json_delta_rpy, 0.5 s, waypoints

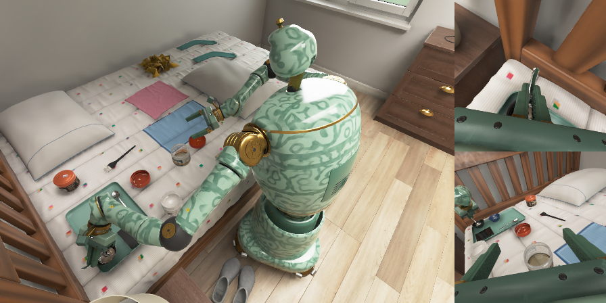R 502 213 211, 35 88 -32, 93 -37 0, 110. L 287 787 88, -31 59 -74, 88 47 0, 7. Base. Camera -158 587 923, 48 -44 -76, -65 -76 2

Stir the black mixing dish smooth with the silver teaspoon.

{"right": {"position": {"x": 0.5, "y": 0.0, "z": -0.4}}, "left": {"position": {"x": -12.2, "y": 2.3, "z": 10.0}, "rotation": {"roll": 7.9, "pitch": 3.9, "yaw": 22.9}, "grip": 0.00}}
